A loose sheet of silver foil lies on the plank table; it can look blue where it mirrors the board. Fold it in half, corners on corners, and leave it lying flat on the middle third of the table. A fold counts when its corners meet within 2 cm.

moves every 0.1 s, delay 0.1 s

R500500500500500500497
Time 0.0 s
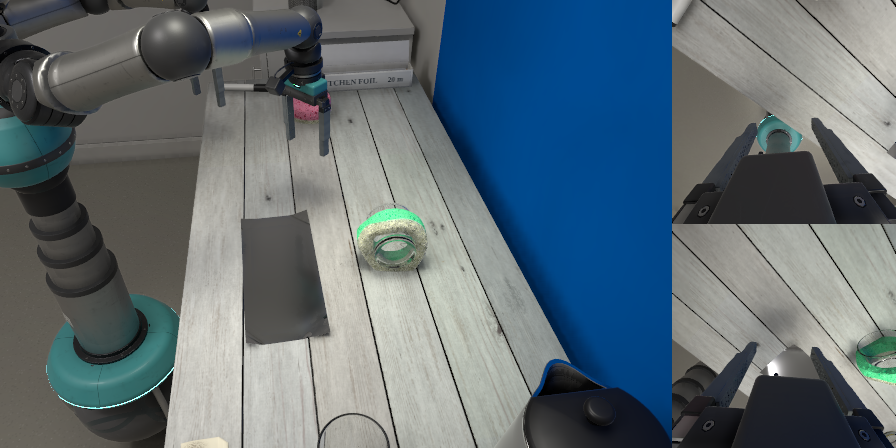C541 R480646476501600500576500435080e441573422 L420652534500600500575500434080e358599560

R499501495501501500500
R497502486502504501494
R494503478503506502500
R493504474504506502500e493528465
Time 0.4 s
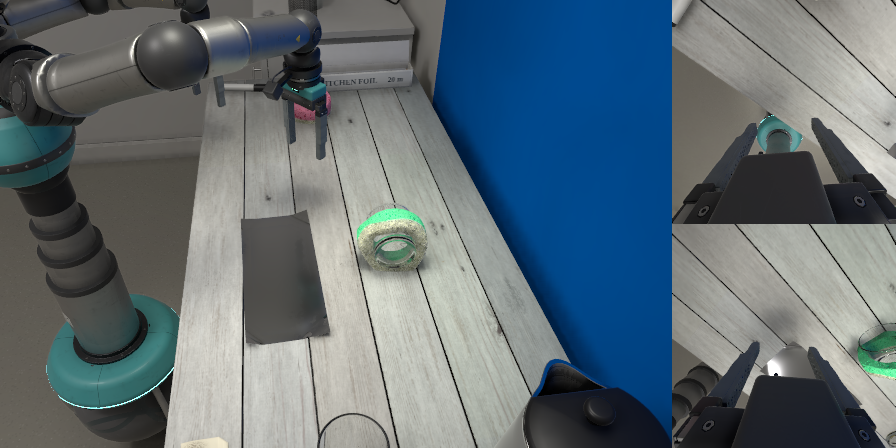C541 R480646472500600502573502432071e441575418 L420652534500600500575500434080e358599560

R493505474504506502492e493545463
R494505478503506502500e494541473
R495504486502504501500e494524484
R496502490501502501500e493502490
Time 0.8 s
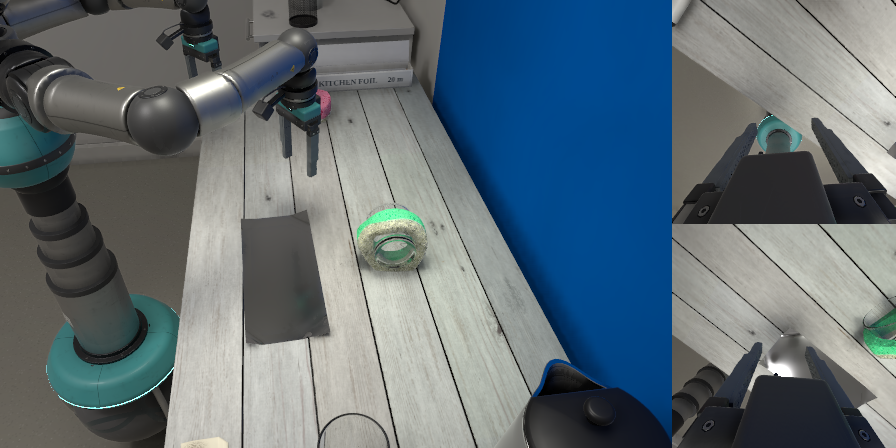C541 R477648462498600508567508426063e438590404 L420652534500600500575500434080e358599560

R496502488501503501500e491487492
R497502487501503501500e489480492
R497501487502503501500e488479493
R497501488502503501500e488482493
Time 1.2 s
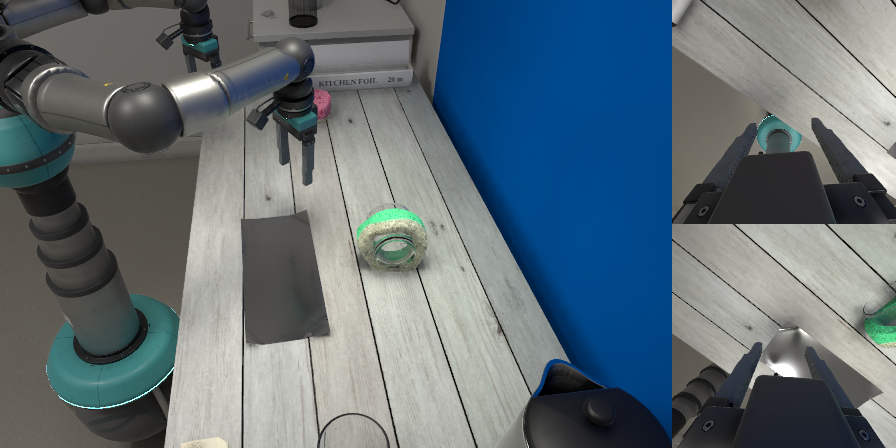C541 R475649457497599511564510424063e434587400 L420652534500600500575500434080e358599560

R497502488502504501500e489483495
R498502487502503501491e489483496
R494505475504506502500e481478492
R490508458506511503500
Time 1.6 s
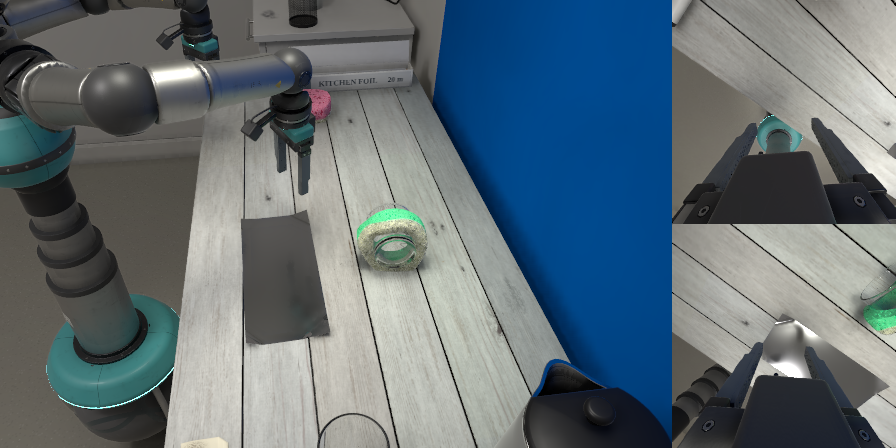C541 R474651451496599515559514421057e429579398 L420652534500600500575500434080e358599560

R487509445508514503490
R485512439509516504500
R485515435510517505489
R484516434510516505500
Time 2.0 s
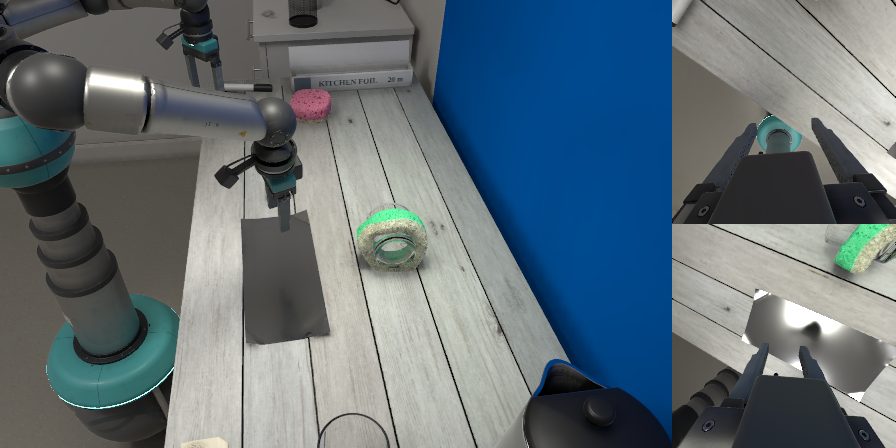C541 R468655427495596529539528413040e414573389 L420652534500600500575500434080e358599560

R484518435509516505490
R485520436509516505500
R486521440508515505493e487529485
R488522447507513504500e490536486
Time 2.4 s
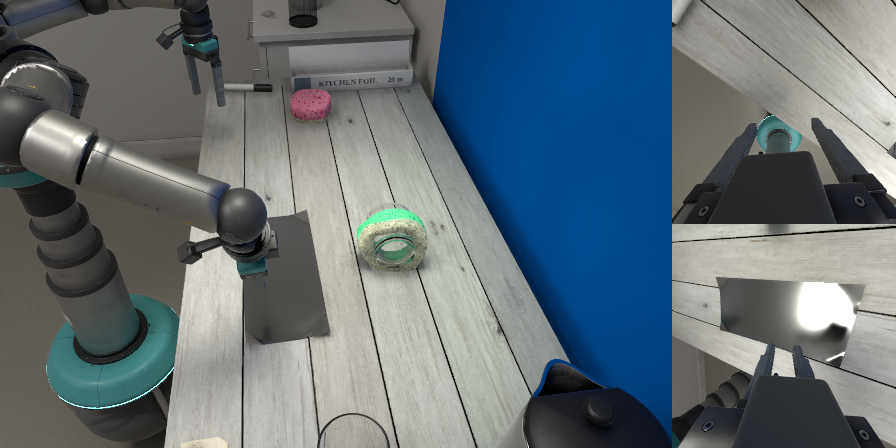C541 R462663398498590544515544411021e404579381 L420652534500600500575500434080e358599560

R490523457506511504497e495538490
R493524468504508503500e499536494
R495522478502506502500e502527497
R497519487501503501500e503521499
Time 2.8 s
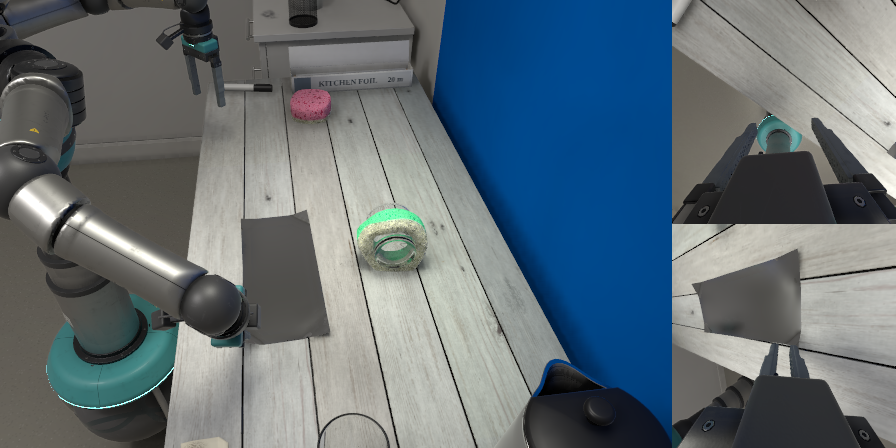C541 R458673381501585553500553415016e401595376 L420652534500600500575500434080e358599560

R499514494500501501500e501516500
R500507498
hold
hold
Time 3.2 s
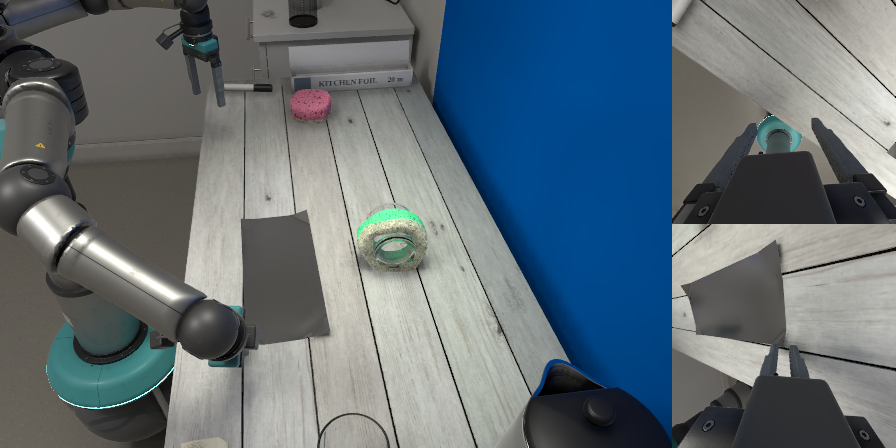C541 R458678379502585553497553415015e401602376 L420652534500600500575500434080e358599560

hold
hold
R500502499
R500503499
R500500500500500500500
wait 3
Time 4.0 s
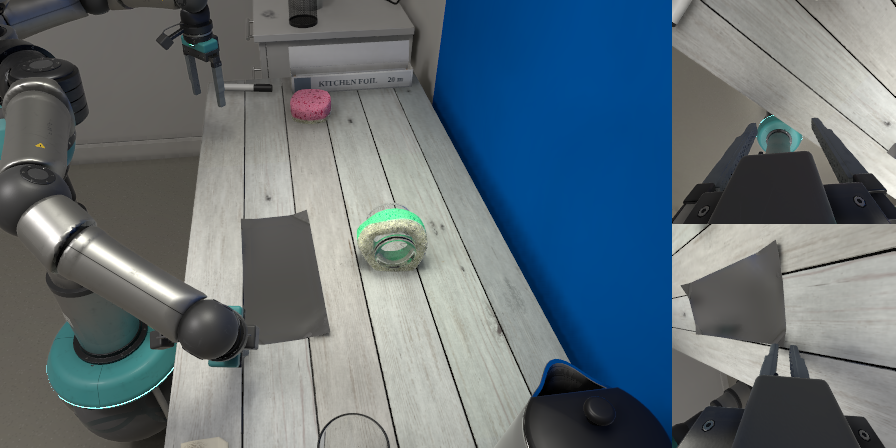C541 R458678379502585553497553415016e401602376 L420652534500600500575500434080e358599560

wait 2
R500500502
R499500505
R500500507
R500500507501500500500
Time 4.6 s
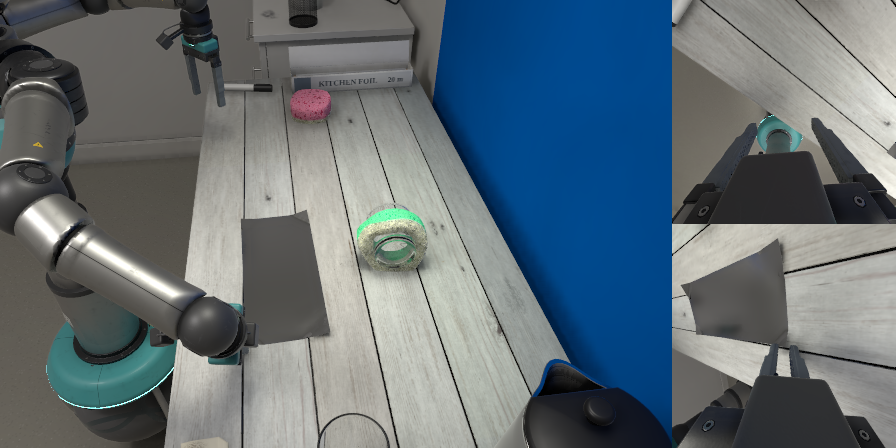C541 R457678380502585553497553415016e401602376 L420652534500600500575500434080e358599560

R501497507506501500500
R501495507510500499500
R501495504507500499500e500513500
R500496503503500500497e498509499
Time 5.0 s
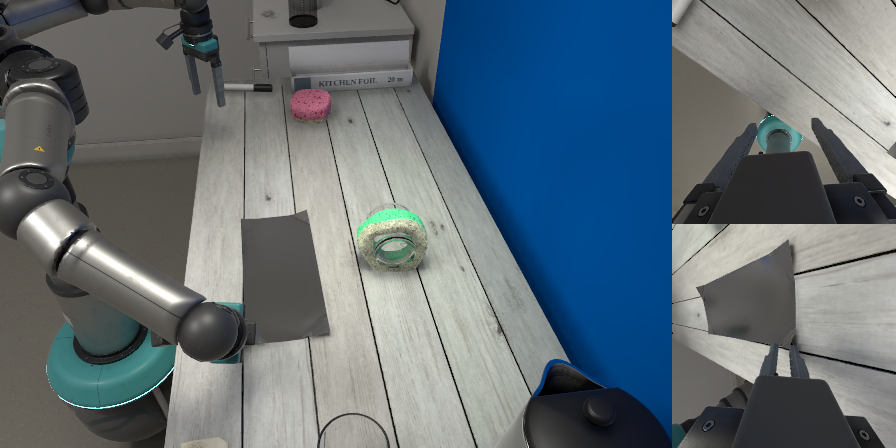C541 R458676383502580561498561420016e401604376 L420652534500600500575500434080e358599560

hold
R500499500500500500497
R500499498
R500500498500500500497
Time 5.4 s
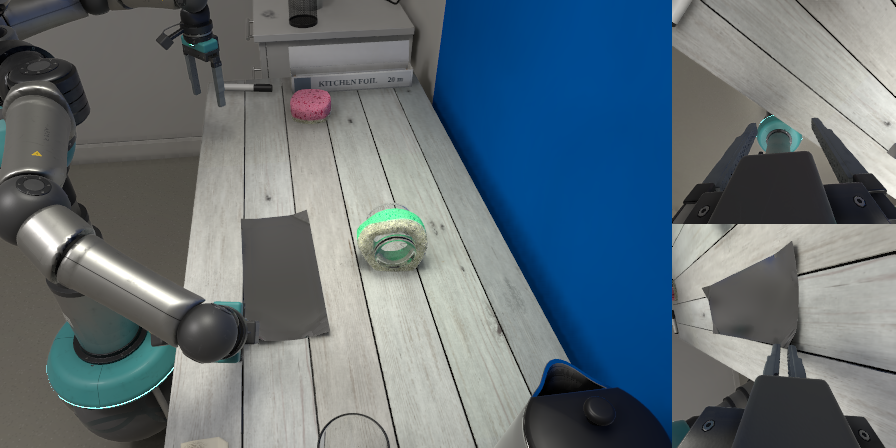C541 R458675383502579562497562421010e400606376 L420652534500600500575500434080e358599560

hold
R500500500500500500497
hold
hold
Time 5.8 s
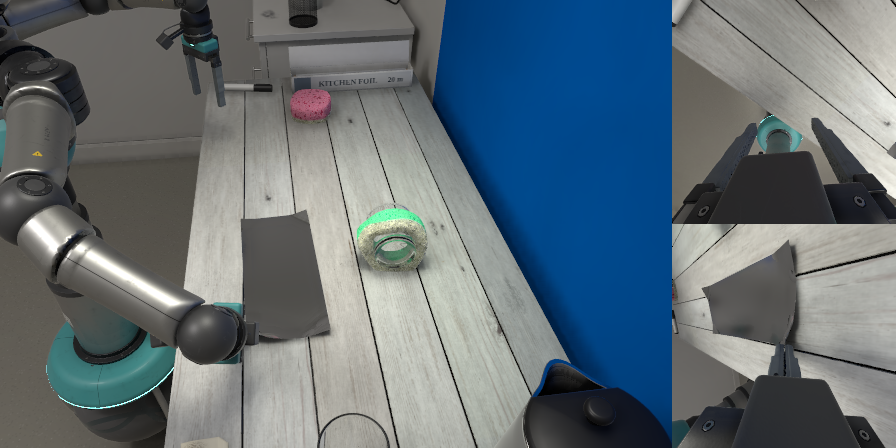C541 R458675383502579562497562421001e400606376 L420652534500600500575500434080e358599560

R500498501499500500500
R499490504496500498500
R498479508493499495500
R497468513491499493500
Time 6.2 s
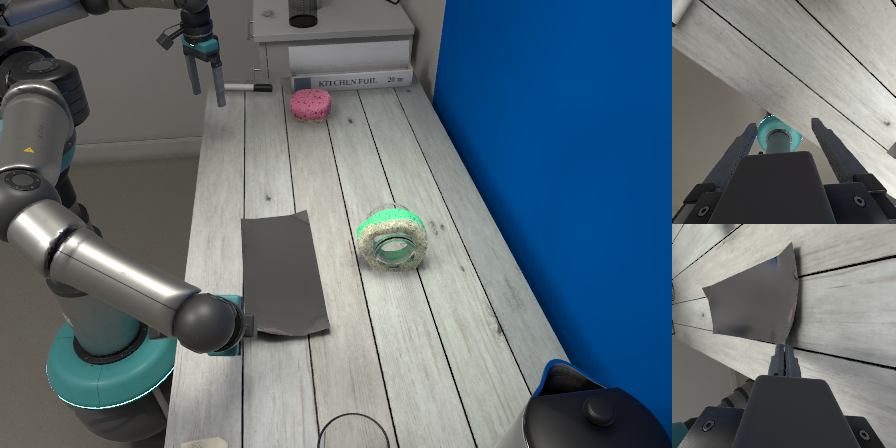C541 R457672384504581558499558419001e398604375 L420652534500600500575500434080e358599560

R497461518490499494500
R497460523489498494500
R496464527487497495500
R495469530486497495500
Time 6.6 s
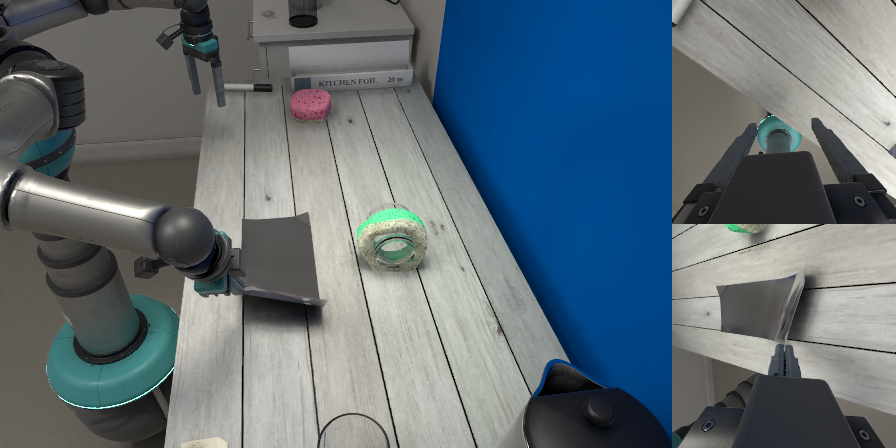C541 R456656392511589544506543410001e386589374 L420652534499600500575500434080e358599560

R494474533485497496500e486482504
R494478533484497496500e490501499
R495481532483497496500e500500500
R495485534483497496500e509487505
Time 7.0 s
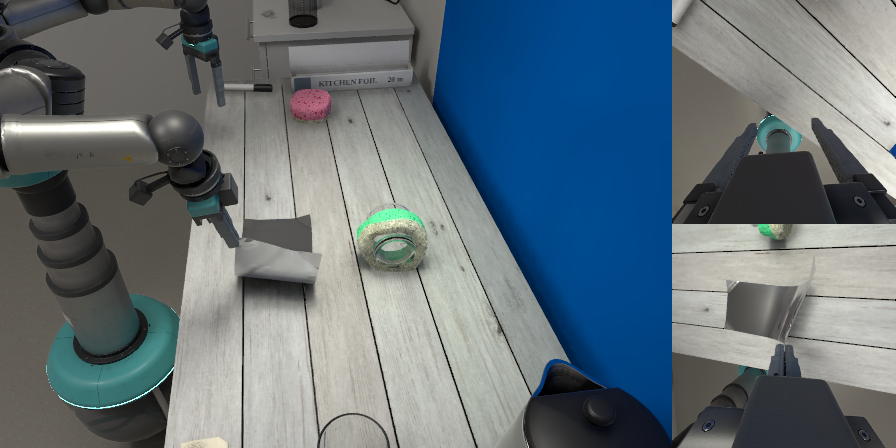C541 R454645406516596521512519403001e380581376 L420652534500600500575500434080e358599560

R494489537483498497500e517477509
R493494540484498497500
R493499542485499497500
R493505543485500498500
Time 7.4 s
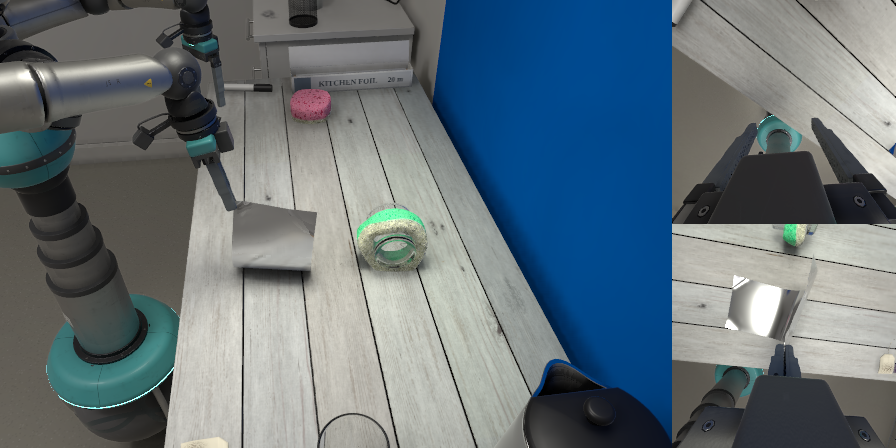C541 R451640423521598496516493402001e387572380 L420652534500600500575500434080e358599560

R493510542486500498500
R494515538487500498500
R495519534488500498500
R497518526491501499500
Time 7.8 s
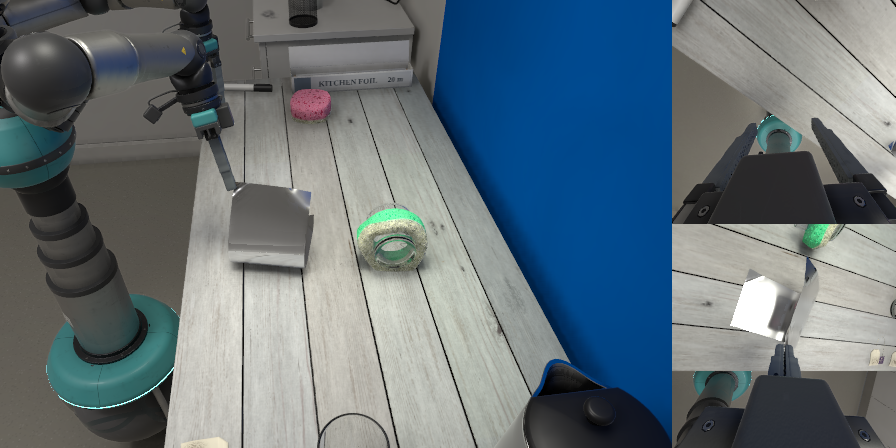C541 R448645440524594475516471406001e413568391 L420652534500600500575500434080e358599560

R498513515495501499500
R498510508497500499500
R498509507497500499500
R499510509497500499500
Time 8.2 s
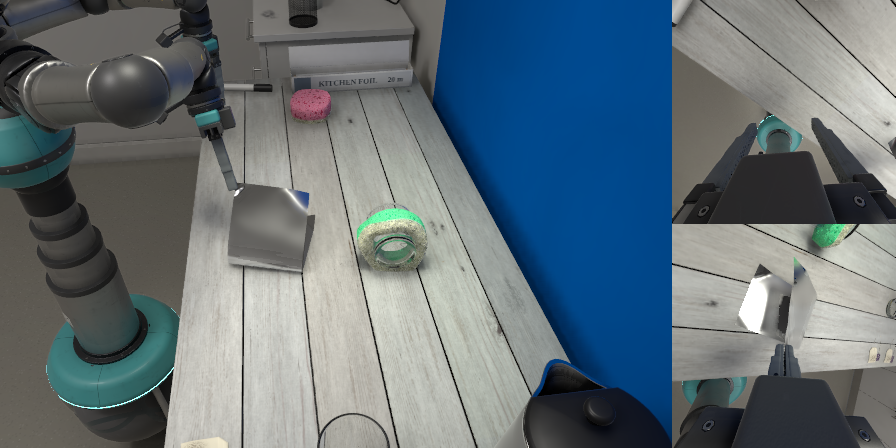C541 R447651447525591467515463409001e431578401 L420652534500600500575500434080e358599560

R499510508497500499500e518531511
R498509505496500499500e515519513
R499511506496501499500e512494520
R499518509495500499500e512468538
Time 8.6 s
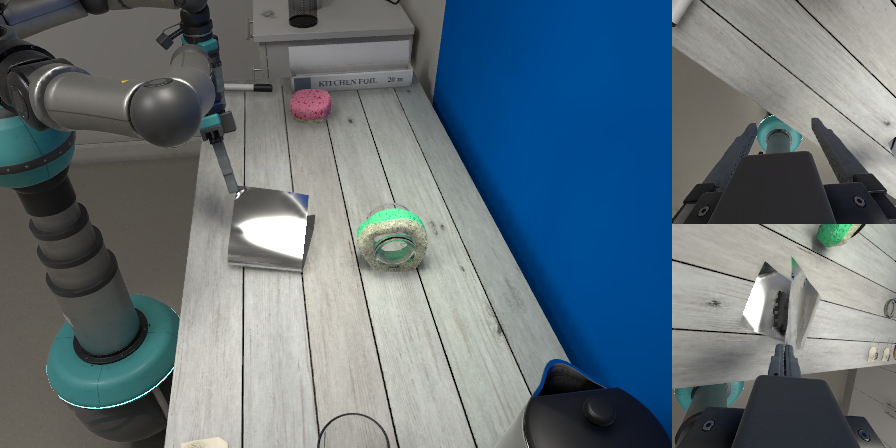C541 R447655450526589462514457411001e439589406 L420652534500600500575500434080e358599560

R498525511493500499500e514461556
R498528510492500499500e514473562
R498529507493500500500e512493555
R499526503494500500500e510506539
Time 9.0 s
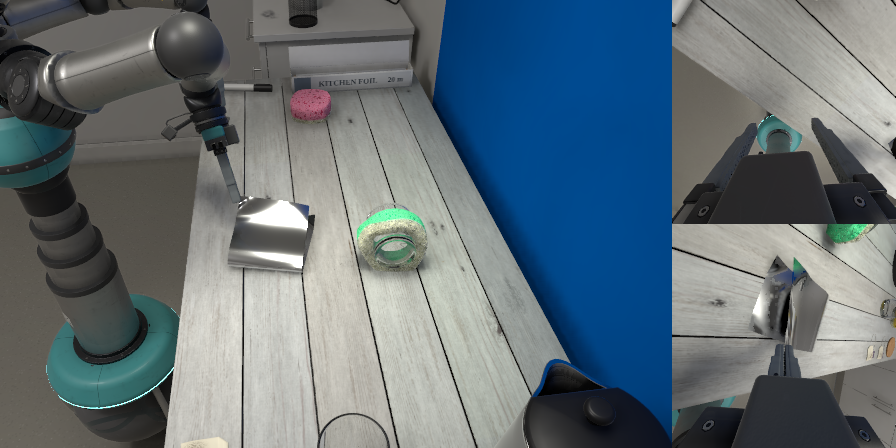C541 R446666454528583453513448416001e444575428 L420652534500600500575500434080e358599560

R499520501496500500500
R499513500497500500500
hold
R500501499
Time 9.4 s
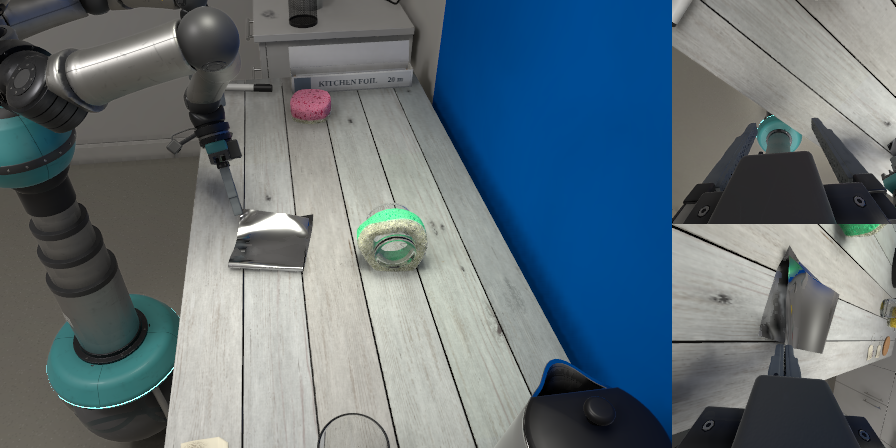C541 R446674455528580447513442419001e448578442 L420652534500600500575500434080e358599560

R500500499
hold
R500500500500499500513
hold
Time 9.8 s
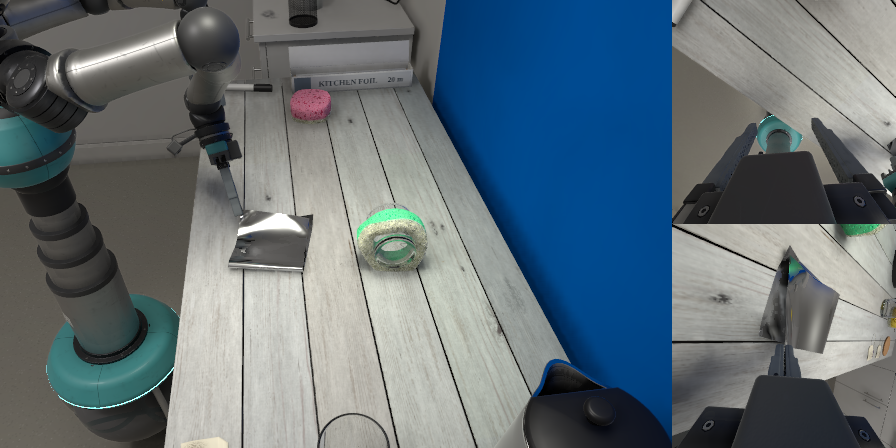C541 R446674455528580448513443419002e448578442 L420652534500600500575500434080e358599560

R500500500500500500500
hold
R500500501
R497498505
R494495510
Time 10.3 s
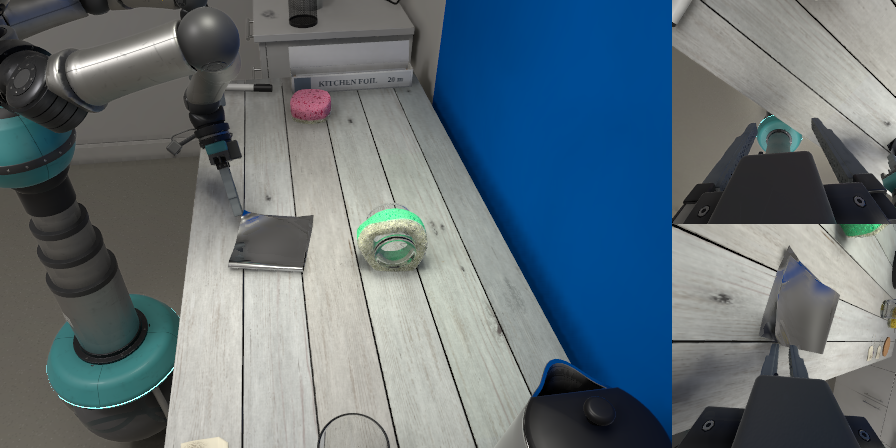C541 R446674455528580448514443419014e448578442 L420652534500600500575500434080e358599560

R494487510
R496480505
R502479496504501501500
R507482488507502503496
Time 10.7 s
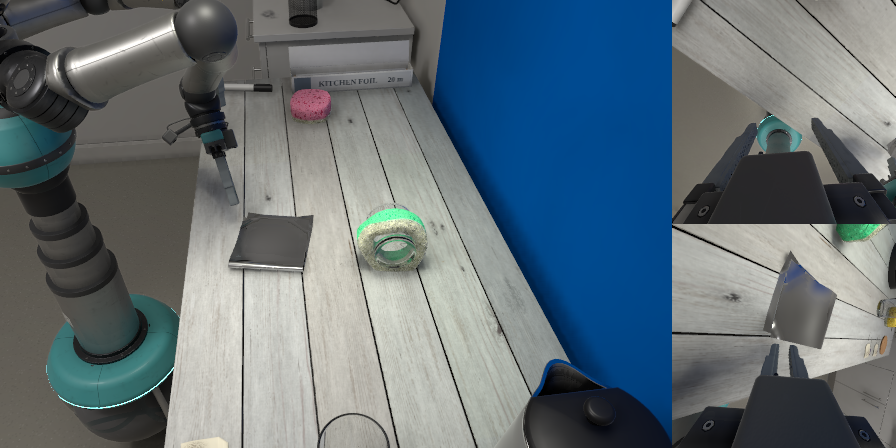C541 R443668459529580448513443419014e447575444 L420652534500600500575500434080e358599560

R507490486507502503500
R505497489505501502500
R505499491504501502500
R506498490504501502500e493516468
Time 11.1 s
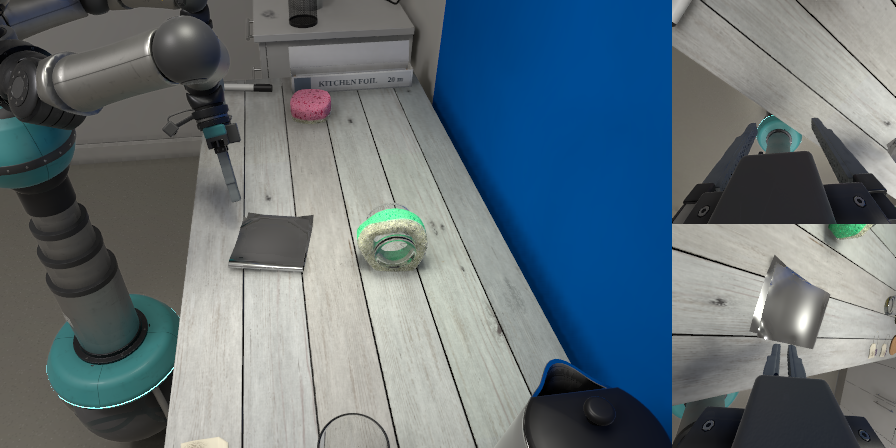C541 R446663454524586455513452414010e443576424 L420652534500600500575500434080e358599560

R506499490504501502500e493525466
R505499490504501502500e491527468
R504499491504501502503e489517473
R505500491505501502503e487499481
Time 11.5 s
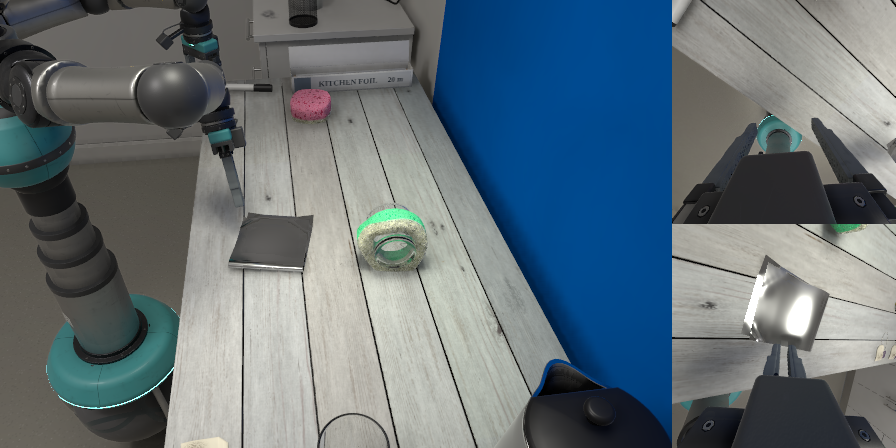C541 R449663449520590461514458410010e440586409 L420652534500600500575500434080e358599560

R507501488506501503503
R508501485507502503496
R508501484507503503500e478465492
R509502483508502504500e477472491
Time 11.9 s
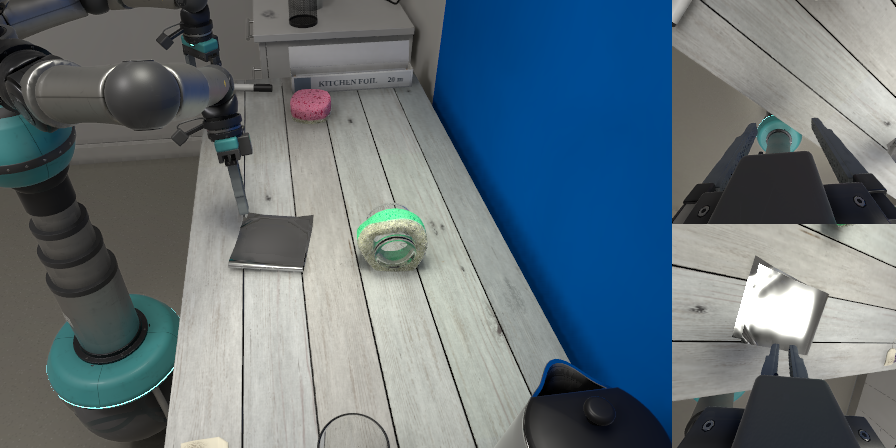C541 R451663444516594469513467407010e432579402 L420652534500600500575500434080e358599560

R513505477511503506500e473477486
R517509471515504507500e473486484
R518515469516504506500e479498483
R516521471514503505500
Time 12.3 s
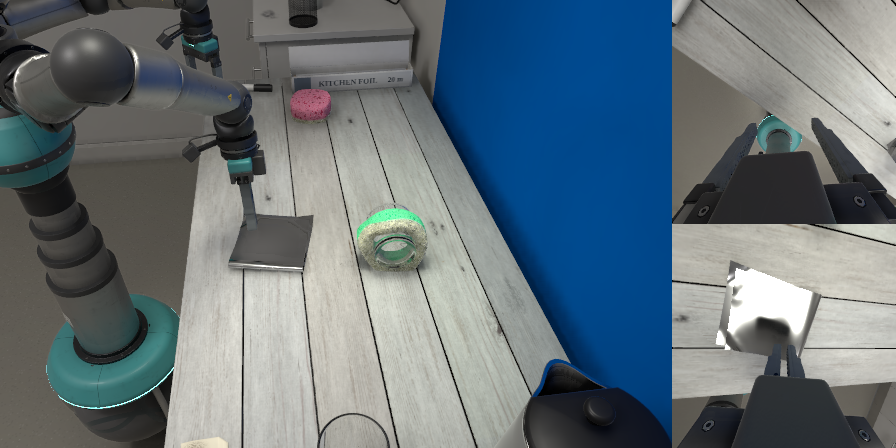C541 R457665434506599485511484402008e422569397 L420652534500600500575500434080e358599560

R510521481509502504503
R504519491504501502503
R501516497501500501503
R500513499500500500496
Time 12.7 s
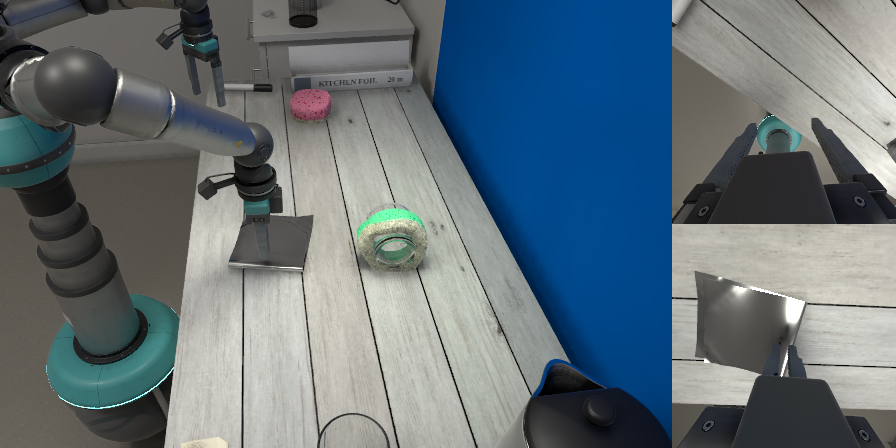C541 R462674426500600500507500400011e420573393 L420652534500600500575500434080e358599560

R499511500
R499509500
R500506500
R500504500
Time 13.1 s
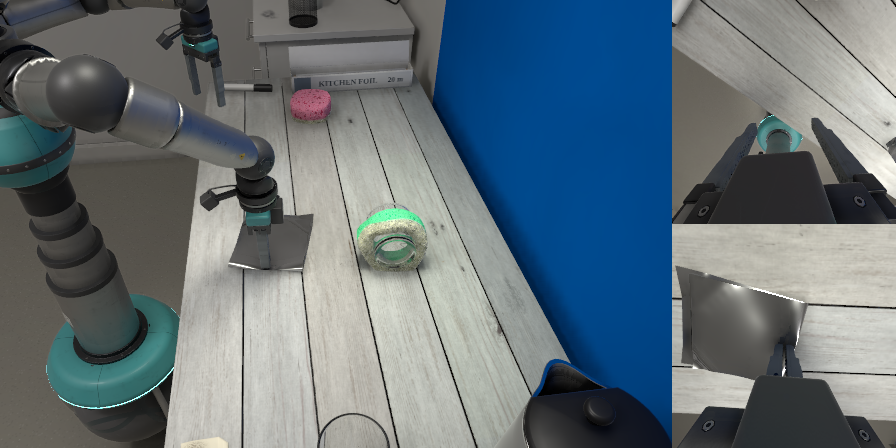C541 R462679425500600501507501400004e422575393 L420652534500600500575500434080e358599560

R500503500
R500502500500500500497
hold
R500502500500500500506
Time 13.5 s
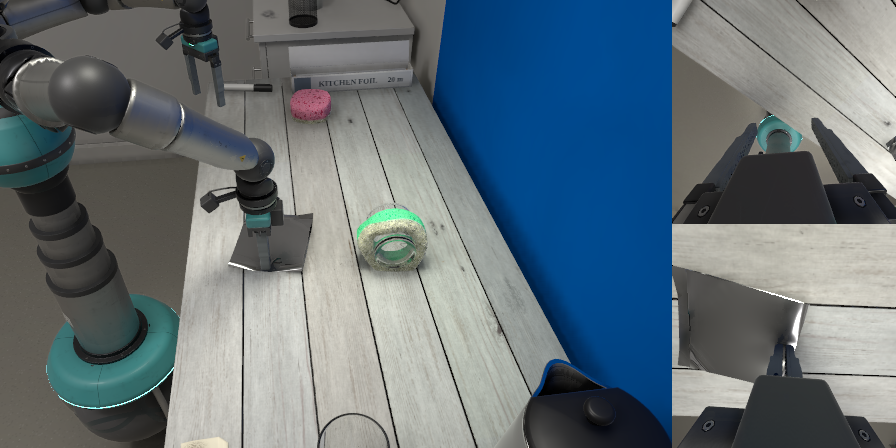C541 R462680425500600500507500400000e422576393 L420652534500600500575500434080e358599560

hold
hold
hold
R500490500500500501506
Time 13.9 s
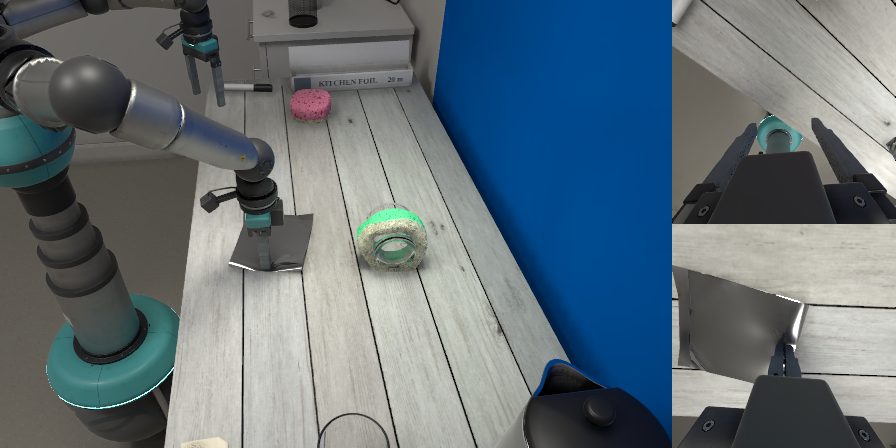C541 R462680425501600500507500400001e422576393 L420652534500600500575500434080e358599560

R499476499500500501518
R498462496
R497454493500500500540
R495453488500500500537
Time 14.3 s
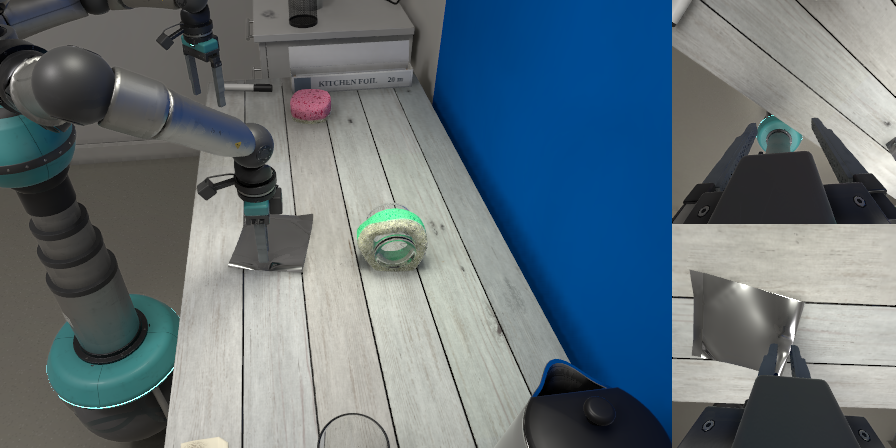C541 R462670425500600500507500400019e417571392 L420652534500600500575500434080e358599560

R494456485500500500540
R494467485500500500540
R495480488500500500534
R497491493
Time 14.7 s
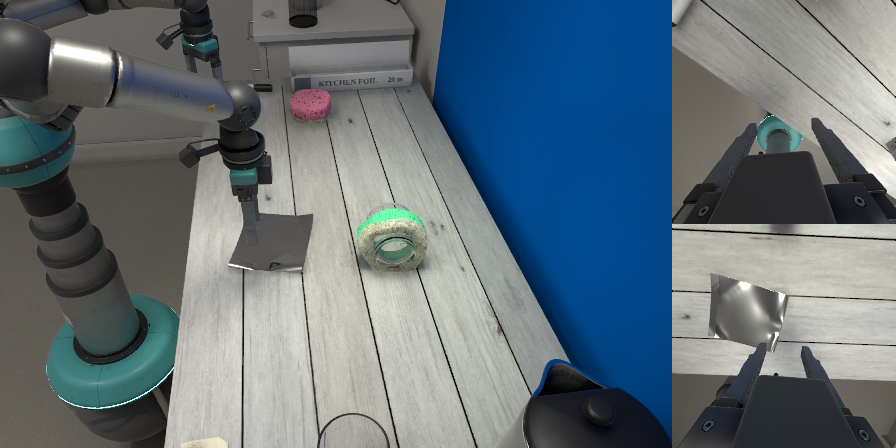C541 R459652419501600500507500400055e405563390 L420652534500600500575500434080e358599560

hold
hold
hold
hold
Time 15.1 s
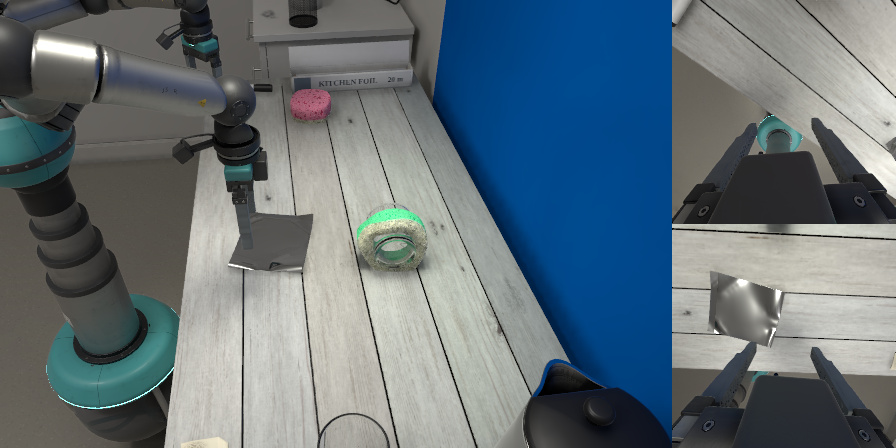C541 R458649417500600500507500400080e403562390 L420652534500600500575500434080e358599560

hold
hold
hold
hold
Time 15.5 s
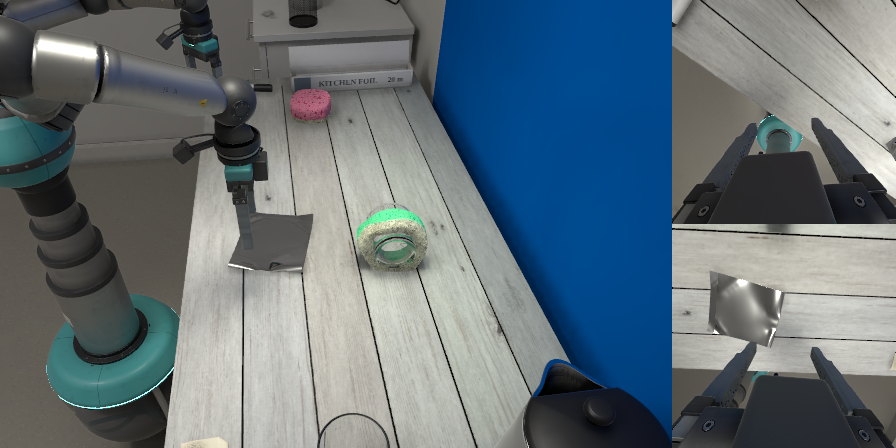C541 R458649417500600500507500400080e403562390 L420652534500600500575500434080e358599560

hold
hold
hold
hold
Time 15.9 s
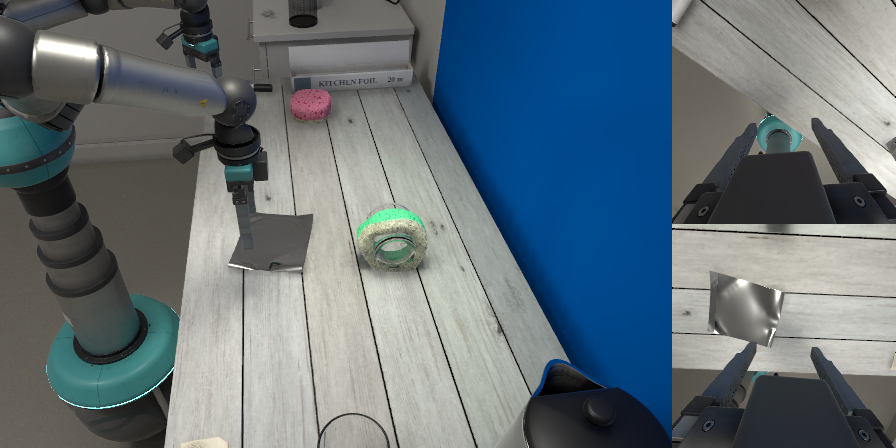C541 R458649417500600500507500400080e403562390 L420652534500600500575500434080e358599560

done
